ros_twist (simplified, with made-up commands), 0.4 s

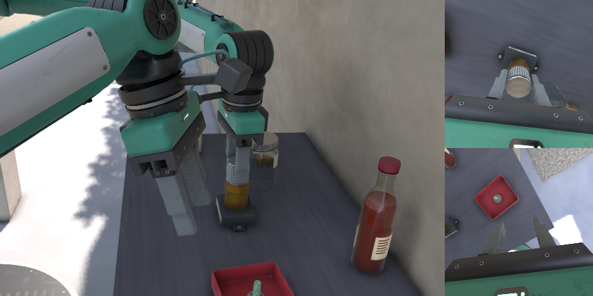R 479 -430 202, 28 -13 -95, -40 -92 1, 51. L 595 -159 96, 0 0 -100, -9 100 0, 38. Base. Camera 414 -867 495, 19 88 -44, 98 -19 4

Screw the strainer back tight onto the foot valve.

right_twist: {linear: {x: 0.000, y: 0.000, z: 0.000}, angular: {x: 0.00, y: 0.00, z: 0.00}}
right_gripper: {position: 0.051}
left_twist: {linear: {x: 0.001, y: 0.000, z: -0.001}, angular: {x: -0.02, y: -0.01, z: -2.08}}
left_gripper: {position: 0.029}
cmd_vel: {linear: {x: 0.000, y: 0.000}, angular: {z: 0.000}}
